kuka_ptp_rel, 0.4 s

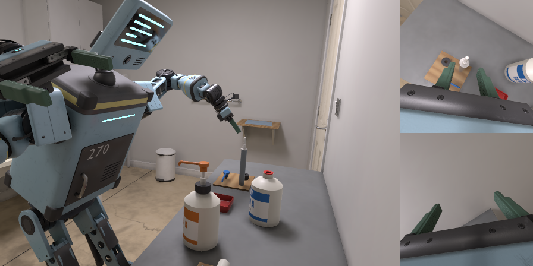R joints 35 73 41 132 64 -72 -125, 438 -449 1315, 99 0 -12, -5 -92 -39, 110. L joints 55 114 -33 125 -103 54 54, 426 532 1072, 57 22 -79, 36 -93 0, 46. Torso joints 435. Base. Camera 753 -753 1329, -37 91 -21, 92 38 4

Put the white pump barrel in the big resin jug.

L: PTP_REL {A1 -1.18, A2 -2.73, A3 -3.14, A4 -0.15, A5 -8.30, A6 -2.92, A7 5.06}
